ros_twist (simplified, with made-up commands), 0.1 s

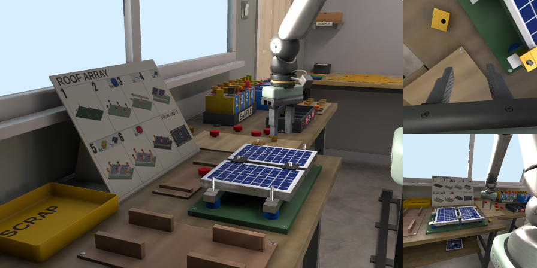R -8 -390 905, 1 0 -100, 86 -52 1, 46. Base. Camera 1119 -126 1197, -88 -39 -26, -40 91 -1

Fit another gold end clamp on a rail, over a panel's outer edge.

twist: {linear: {x: -0.263, y: -0.088, z: -0.028}, angular: {x: 0.02, y: -0.02, z: 1.17}}
gripper: {position: 0.046}
cmd_vel: {linear: {x: 0.000, y: 0.000}, angular: {z: 0.00}}
